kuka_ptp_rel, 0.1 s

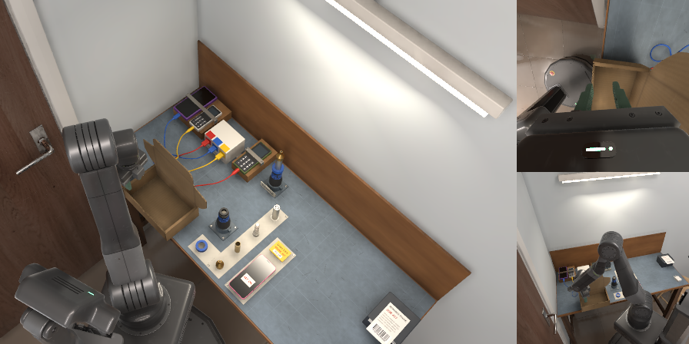R joints -31 32 108 1 39 141, 422 148 127, 2 3 -100, 94 -35 1, 36. Torso joints 467. Base. Camera -320 -318 1644, 50 5 -86, 22 -97 7

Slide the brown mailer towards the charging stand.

PTP_REL {A1 0.30, A2 -1.58, A3 3.37, A4 -0.23, A5 -1.57, A6 3.36}
